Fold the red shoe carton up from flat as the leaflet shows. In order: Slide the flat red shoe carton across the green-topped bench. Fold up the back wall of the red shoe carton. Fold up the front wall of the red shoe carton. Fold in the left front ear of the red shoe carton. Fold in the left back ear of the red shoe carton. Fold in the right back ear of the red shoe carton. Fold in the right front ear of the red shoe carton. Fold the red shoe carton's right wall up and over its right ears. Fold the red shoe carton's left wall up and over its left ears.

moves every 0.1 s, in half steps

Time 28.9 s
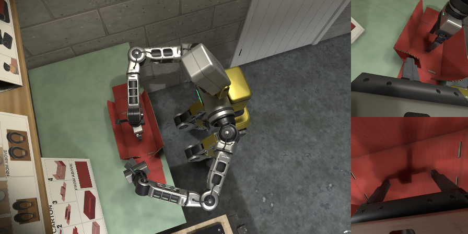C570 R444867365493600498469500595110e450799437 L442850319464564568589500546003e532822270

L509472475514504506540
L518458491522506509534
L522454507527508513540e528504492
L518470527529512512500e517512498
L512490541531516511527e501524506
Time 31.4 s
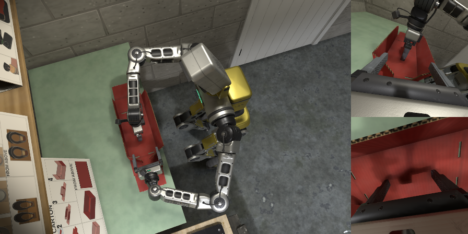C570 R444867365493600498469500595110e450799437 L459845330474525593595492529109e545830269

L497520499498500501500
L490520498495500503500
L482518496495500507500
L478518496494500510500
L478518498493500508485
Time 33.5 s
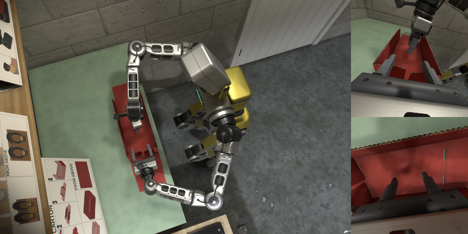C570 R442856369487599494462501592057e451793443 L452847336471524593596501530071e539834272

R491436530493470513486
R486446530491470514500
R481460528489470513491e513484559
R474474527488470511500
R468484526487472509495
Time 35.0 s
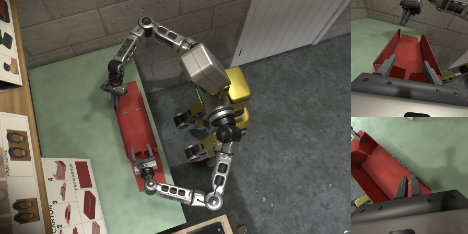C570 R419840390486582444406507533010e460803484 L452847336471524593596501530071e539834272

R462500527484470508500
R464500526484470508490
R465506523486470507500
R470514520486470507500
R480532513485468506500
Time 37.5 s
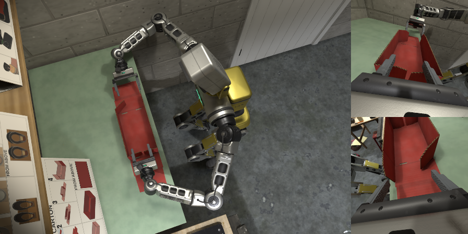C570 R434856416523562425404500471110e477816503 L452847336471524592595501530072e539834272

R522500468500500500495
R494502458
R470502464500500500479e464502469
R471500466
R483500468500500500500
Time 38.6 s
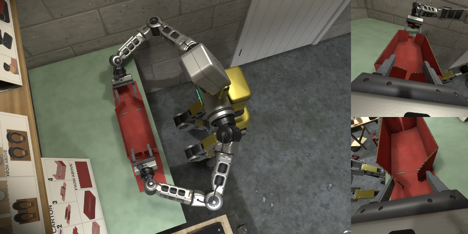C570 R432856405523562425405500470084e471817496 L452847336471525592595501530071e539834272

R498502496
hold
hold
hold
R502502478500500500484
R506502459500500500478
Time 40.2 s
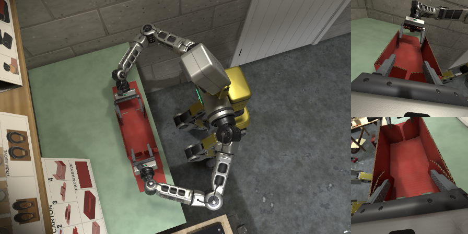C570 R438856383523562425405500470108e462819486 L452847336471525592595501530072e539834272

R494502514499500498490
R489502531500500500490
R485502544500500500473
R483500549
R482498552502502499500
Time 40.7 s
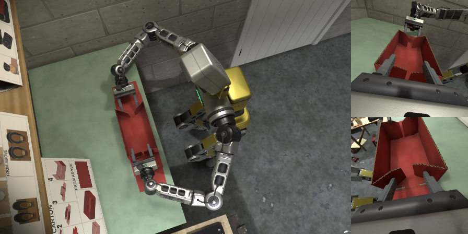C570 R435856392523561425405500470070e466819491 L452847336471525592595501530072e539834272

R481496555503506501505
R482488557504518500500e531476538
R482480557507528501500
R480480553509532500500
R482486548510534497500
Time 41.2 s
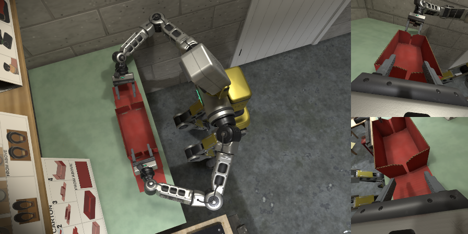C570 R430852408509565425401500489075e475814501 L452847336471525592595501530072e539834272

R484494542510534497500
R484498538508534498500
R484502535509532495500
R485504532508532494500
R484506531508534494500
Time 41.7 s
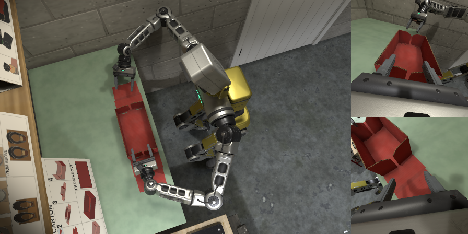C570 R427851417490571430402503518075e483811508 L452847336471525592595501530072e539834272

R484508531508534494500
R484510531509532495500
R486508530509532495500
R486508530508534494500
R485508532508534494500
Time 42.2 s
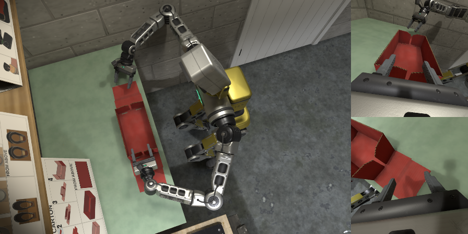C570 R422853427471577443414506551075e488810510 L452847336471525592595501530072e539834272

R487508532508532494500
R487508532508532494500
R488508533508534494500
R488508533509534495500
R487508532509534495500
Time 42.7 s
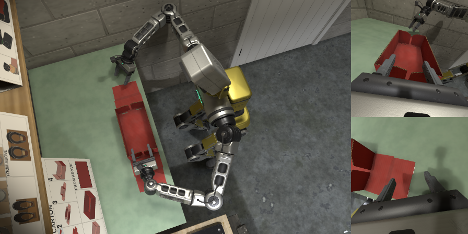C570 R419855436460583460435505576075e490809511 L452847336471525592595501530072e539834272

R487508532508534494500
R490508532508532494500
R490508532508532494500
R490508532508532494500
R491506530508530494500
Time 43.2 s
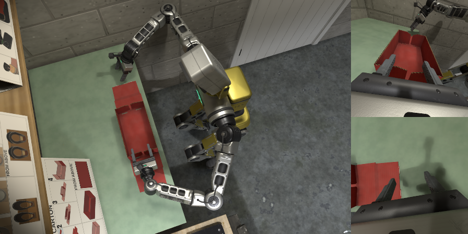C570 R416857445455587480462502592075e488809511 L452847336471525592595501530072e539834272

R494504519505518497500
R497502506504508498500
R498502501502502499500
hold
hold
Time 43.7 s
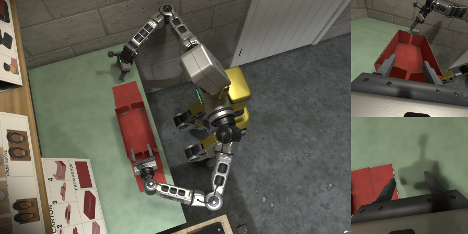C570 R416857448455588486470500596075e487809510 L452847336471525592595501530072e539834272

L500520500497500499505
L497518499496500502500
hold
hold
hold
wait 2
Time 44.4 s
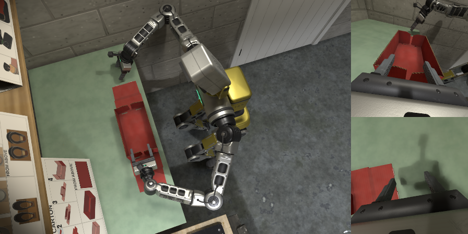C570 R416857448455588486470500595075e487809510 L452847336470524592595503530076e539834272

R496528497
R496554497500498500500
R498554496
R499538494
R502520487
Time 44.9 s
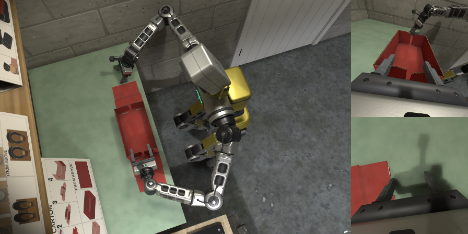C570 R415867447455588486470500595075e486811509 L452847336470524592595503530076e539834272

R504506482
R504494482e487494493
R502478486
R502460486
R505454479
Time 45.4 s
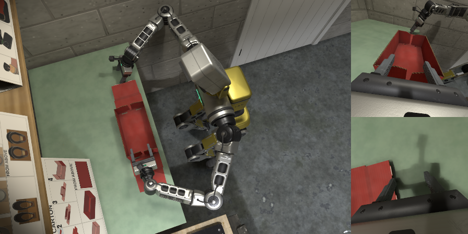C570 R416863445455588487470499595075e485810509 L452847336470525592595503530076e539834272

R506452472
R509452466
R512454458
R511464460
R501494493
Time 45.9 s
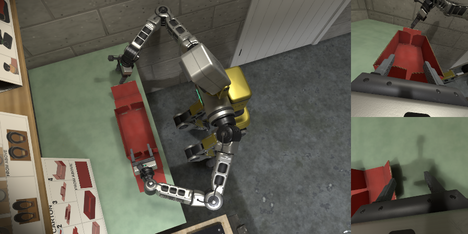C570 R418850437455588486470500595075e481808506 L452847336470524592595503530076e539834272

R489522531
R485544544
R487554536
R493560522
R497558508
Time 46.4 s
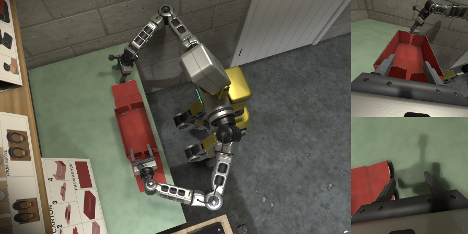C570 R416863446455588486469500595075e486810509 L452847336470524592595503530076e539834272

R500538496
R502512487
R503480485
R503454485
R507442474501500497500
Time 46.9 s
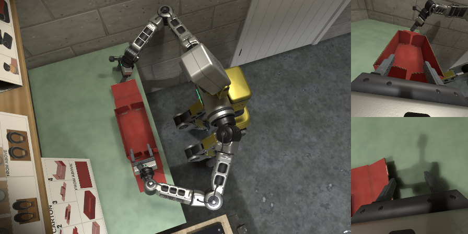C570 R417860443455588486470500595075e485810509 L452847336470524592595503530076e539834272

R509440461
R514444448501500497500e464486478
R516452440501500497500e458484472
R519464432501500497500e451486462 Le500502500
R520476426500500496500
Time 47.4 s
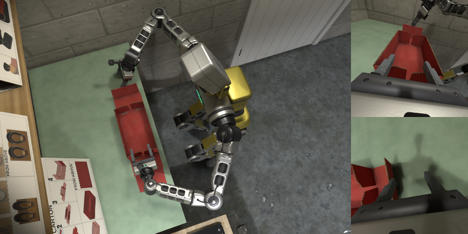C570 R421848430457589486470500595075e475807502 L452847336470524592595503530076e539834272

R519474425502500495500
R520468426503500492500
R520470426503500492500
R520476426502500495500
R521488424502500495500
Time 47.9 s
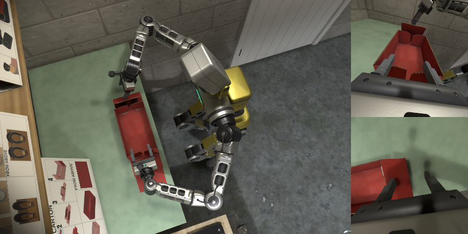C570 R428840408463592488470500595075e462804486 L452847336470525592595503530076e539834272

R521502424502500495500e461484430 L502520499497500499500
R518514434502500495500
R513522446
R511532456500500496500
R509534466
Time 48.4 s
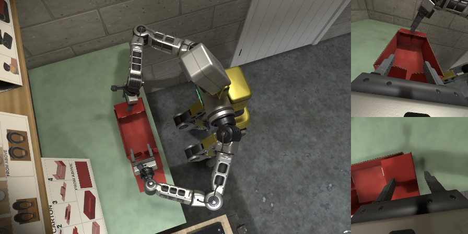C570 R432844394467594489469500595075e454803471 L452847336470524592595503530076e539834272

R505524479501500497500
hold
R499504498
hold
hold
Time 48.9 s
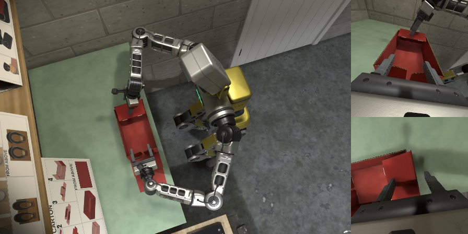C570 R433847391468594489470501595075e453804469 L452847336470524592595503530076e539834272

R500518487502500499487
R500534478503500496473
R497546486507500492500
R496552500511500490491
R496552509510500493500
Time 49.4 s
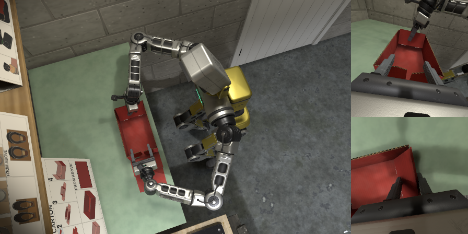C570 R433857389473596494470497595040e452807464 L452847336470524592595503530076e539834272

R495548512507500496490
R495532512504500498488
R494516510502500499483
R493506513
R496502509503500501492
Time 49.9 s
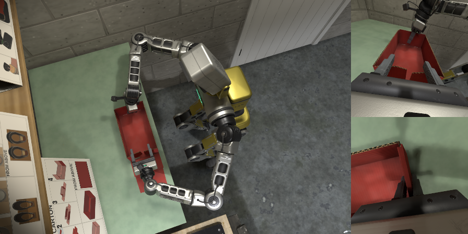C570 R432862391475597495469497595015e452810466 L452847336470524592595503530076e539834272

R496500509497500499493
R497496506495500498495
R497494506497500499495
R498492501
hold
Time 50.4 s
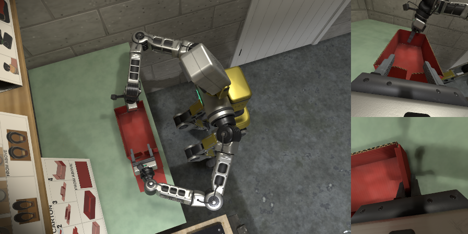C570 R432861392475597493469499595008e453811468 L452847336470524592595503530076e539834272

hold
hold
hold
R498504501497500499508
R498514501
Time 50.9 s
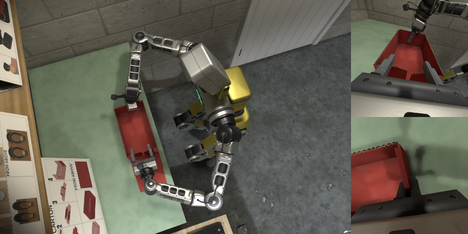C570 R432862392476597492469500595008e453811468 L452847336470524592595503530076e539834272

R498520501
R496528502
R497534504502500499508
R497538504
R497538504
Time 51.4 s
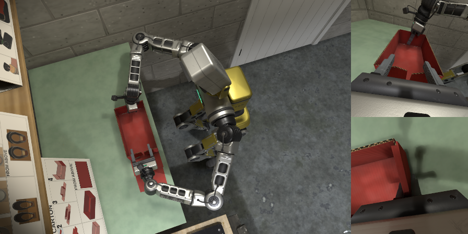C570 R432865393475597492470500595009e453813468 L452847336470525592595503530076e539834272

R497544504
R497542504
hold
R495538503
hold
L500516500
R495532503 L504506491497500495500
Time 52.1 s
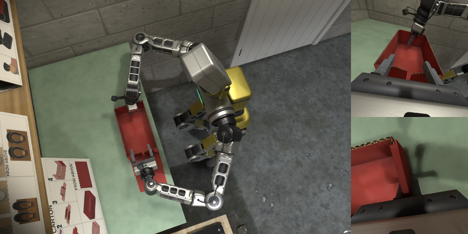C570 R432866393478597493470500595009e453813468 L452847336470525592595503530076e539834272

R494526501 L508492476498500492503
R494522501 L513482455497500495497
R496518500 L515482438494500497489
R496516500498500505500 L517506437487500496500
L514532448478500493500
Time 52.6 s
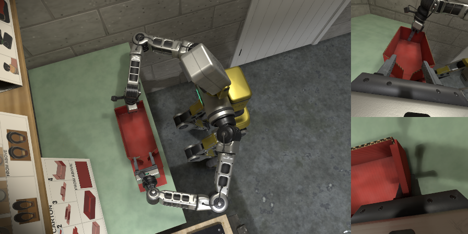C570 R432866393478597493470500595009e453813468 L456845323471532590595500531068e544829269

L506552472473500491500
L499558498473500491494
L491540525478500493500
L486516543484500495500
L484504551e473494505
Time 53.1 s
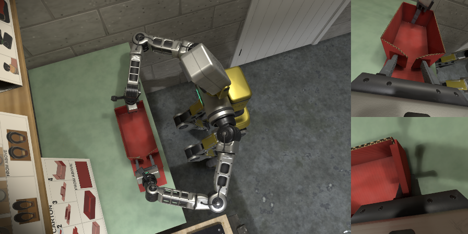C570 R432866393478597493470500595009e453813468 L456856324474552581595500530062e541828269

L482502552497500499512
L482502552
L482502552500500500535
L484502547
L487502536
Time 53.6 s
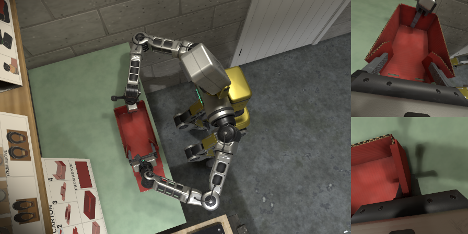C570 R432866393478597493470500595009e453813468 L452856338474553581595500531109e534829271

L493502522
L497500504500500500490
L504502482500500500490
L509502461500500500490
L513502451502500499490
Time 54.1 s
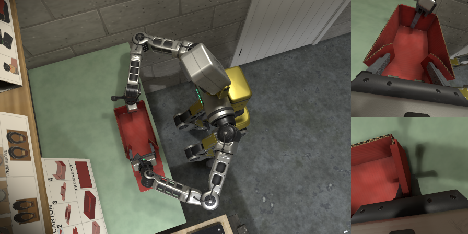C570 R432866393478597493470500595009e453813468 L452856336474553581595501530096e535828271

L514502445500500500490
L515502443499500498484
L516500444499498498500
L514492445491486496500
L515480447485476492503
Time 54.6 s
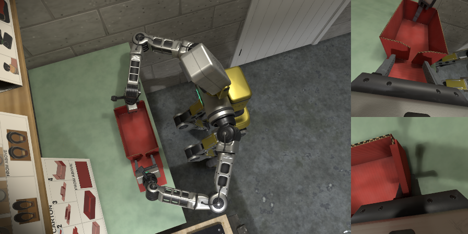C570 R432866393478597493470500595009e453813468 L457855321471556578594500535072e544825268

L514478448485470492500
L512484449486468491500
L512490453488468490500
L509494457490468489500
L507500461493466490500
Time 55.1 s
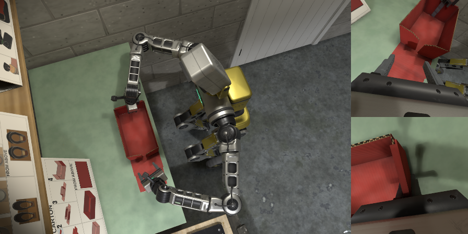C570 R432866393478597493470500595009e453813468 L461850308456567559579498561075e556817265

L506504463494466489500
L506506463494466489500
L504508464495466491500
L505508466497466490500
L505508466497466490500
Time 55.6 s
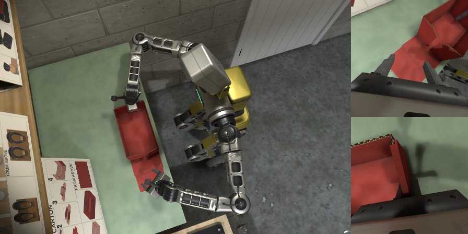C570 R432866393478597493470500595009e453813468 L463852298446574540555495584075e564813265

L507508465497466490500
L507508465497466490500
L507510465497466490500
L507510465496466488500
L508508464494466489500
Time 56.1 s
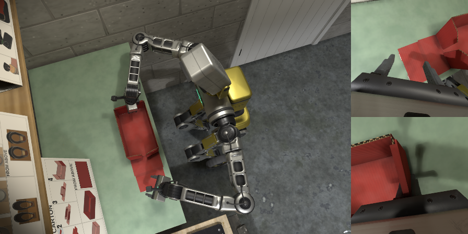C570 R432866393478597493470500595009e453813468 L465854288444580519524494597075e567812265

L507508465495466491500
L508508467497466490500
L509508466497464490500
L509508466497464490500
L509508466497466490500
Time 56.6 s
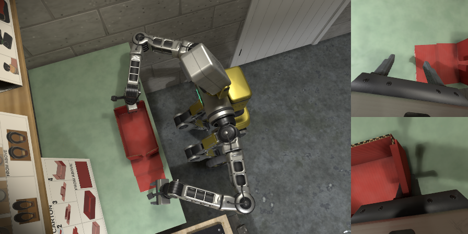C570 R432866393478597493470500595009e453813468 L468856279448585498491496600075e567811265

L509508466497468490500
L508508469495470491500
L504504482497480495500
L501502493
L499502498499498498500
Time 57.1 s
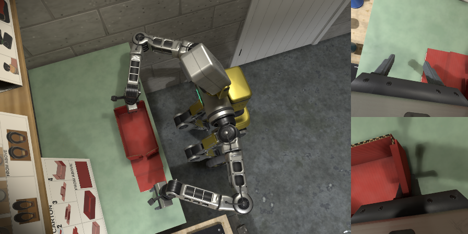C570 R432866393478597493470500595009e453813468 L470857272455588486470500595075e565812265

hold
hold
hold
hold
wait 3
L501528506
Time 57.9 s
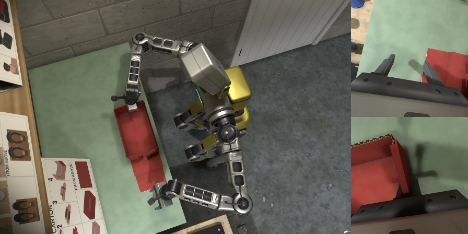C570 R432866393478597493470500595009e453813468 L470857273455588485469500595075e565812265

L506554511
L506554511
L500538509
L496520513
L492504515
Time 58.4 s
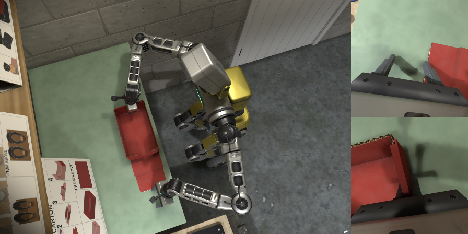C570 R432866393478597493470500595009e453813468 L471867275455588485469500595075e565814265

L492492515
L494476510
L494460514
L492454520e492490497
L490452528e483488498
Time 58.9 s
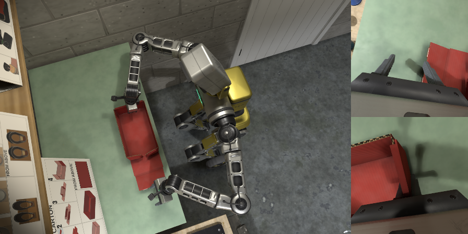C570 R432866393478597493470500595009e453813468 L470858278456588484469501595074e563813265

Re501502502 L488452533
L485456541
L486466539
L497494504
L509522466
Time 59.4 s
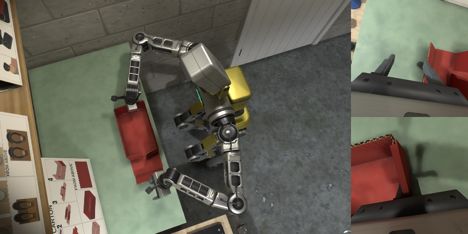C570 R432866393478597493470500595009e453813468 L469851282455588485469500595075e559812265

L513544455
L510556463
L506560477
L501558493
L497538506
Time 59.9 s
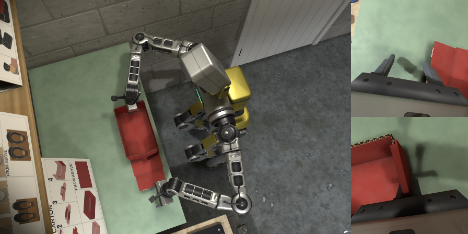C570 R432866393478597493470500595009e453813468 L471866276455588485469500595075e565813265

L495512512
L496480513
L494454514
L491442525502500499500
L485440537501500497500
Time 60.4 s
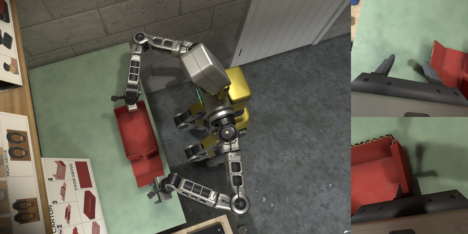C570 R432866393478597493470500595009e453813468 L469856280456589486469500595075e562812265

L481444550501500497500
L479452558501500497500
L477466568501500497500
L475474574500500496500
L474474572502500495500
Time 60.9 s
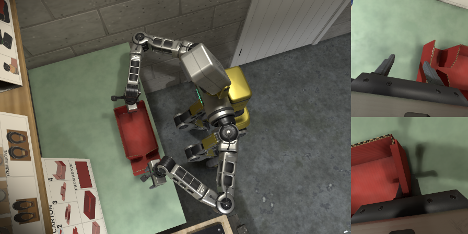C570 R432866393478597493470500595009e453813468 L464846296458590486469500595075e546813266

L475470569503500492500
L473470570503500492500
L473476575503500494500e422488527
L473490575502498495500e424486532
L474502572502500495500
